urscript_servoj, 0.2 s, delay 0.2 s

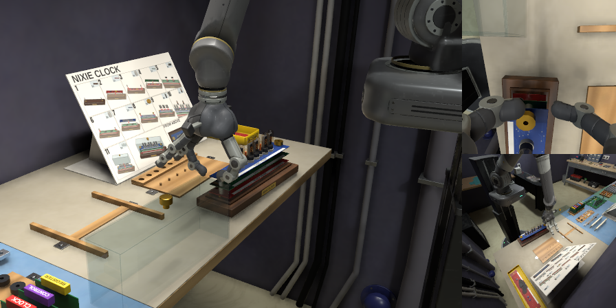R joints -17 39 -2 124 -1 20 23, 472 116 88, 0 0 -100, 96 -28 0, 30, tips 0 -29 158, 30 125 157, 0 25 160, -30 124 158. Torso joints 890. Base. Camera 136 1078 541, 27 -89 -36, -95 -30 3
servoj([-0.3017, 0.6888, -0.0306, 2.1584, -0.0176, 0.3440, 0.4077])
rq_move(204)
set_thumb([0.000, -0.029, 0.158])
set_index([0.030, 0.125, 0.157])
set_middle([0.000, 0.025, 0.160])
set_ring([-0.030, 0.124, 0.158])
set_torso([0.890])
set_base([0.000, 0.000, 0.0000])

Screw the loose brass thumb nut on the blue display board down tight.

servoj([-0.2742, 0.6646, -0.0252, 2.2303, -0.0071, 0.2861, 0.4017])
rq_move(206)
set_thumb([0.000, -0.028, 0.158])
set_ring([-0.030, 0.125, 0.157])
set_base([0.000, 0.000, -0.0005])
